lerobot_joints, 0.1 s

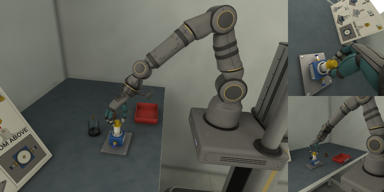R joints 6 15 16 117 32 18 -53, 488 123 955, -1 -2 -100, 83 55 -2, 27, tips 13 19 105, 18 60 105, 4 59 105. Torso joints 560. Base. Camera 362 699 1371, 5 -89 -46, -100 -8 5
{"j1.pos": 5.8, "j2.pos": 15.0, "j3.pos": 16.4, "j4.pos": 117.0, "j5.pos": 32.1, "j6.pos": 18.0, "j7.pos": -52.9, "grip.pos": 34, "thumb_x.pos": 12.7, "thumb_y.pos": 19.4, "thumb_z.pos": 104.8, "index_x.pos": 17.8, "index_y.pos": 59.5, "index_z.pos": 105.4, "middle_x.pos": 3.6, "middle_y.pos": 59.1, "middle_z.pos": 105.0, "t1.pos": 560.0, "forward.pos": 0.0, "left.pos": 0.0, "turn_left.pos": 0.0}

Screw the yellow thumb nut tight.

{"j1.pos": 19.5, "j2.pos": 24.4, "j3.pos": 26.9, "j4.pos": 105.6, "j5.pos": 35.1, "j6.pos": 38.3, "j7.pos": -85.9, "grip.pos": 34, "thumb_x.pos": 12.9, "thumb_y.pos": 19.4, "thumb_z.pos": 104.9, "index_x.pos": 18.5, "index_y.pos": 60.0, "index_z.pos": 105.3, "middle_x.pos": 3.7, "middle_y.pos": 58.6, "middle_z.pos": 104.8, "t1.pos": 560.0, "forward.pos": 0.0, "left.pos": 0.0, "turn_left.pos": 0.0}
